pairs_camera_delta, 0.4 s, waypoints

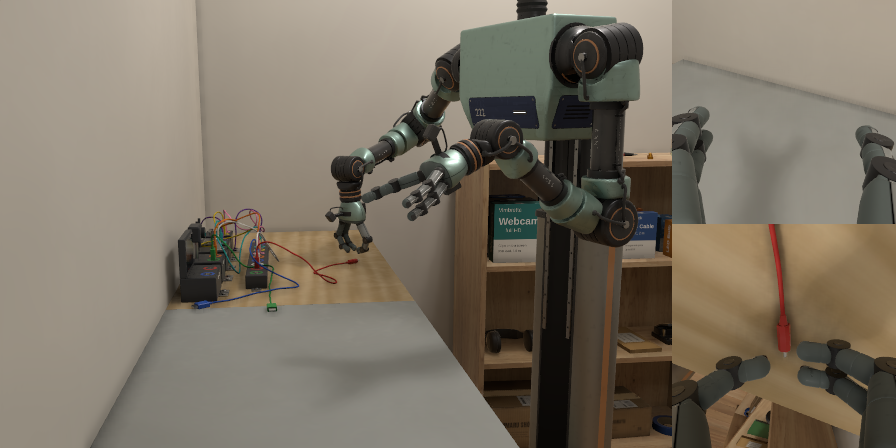R 53 79 1861, 9 97 23, -62 -12 77, 21, tips 0 -20 129, 12 18 130, -12 18 130. L 91 -37 1124, -82 48 -30, -41 -15 90, 126, tips 0 75 145, 12 -74 147, -12 -74 147. Base. Camera 1228, -1 -99 -17

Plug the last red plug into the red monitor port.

R: position x=-10 y=+21 z=-5 rotation rx=+0.0 ry=+0.1 rz=+0.1 grip=+1 thumb thumb_x=+0 thumb_y=+0 thumb_z=+0 index index_x=+0 index_y=+1 index_z=+1 middle middle_x=+0 middle_y=+0 middle_z=+1 | L: position x=+0 y=+0 z=+0 rotation rx=+0.1 ry=+0.0 rz=+0.0
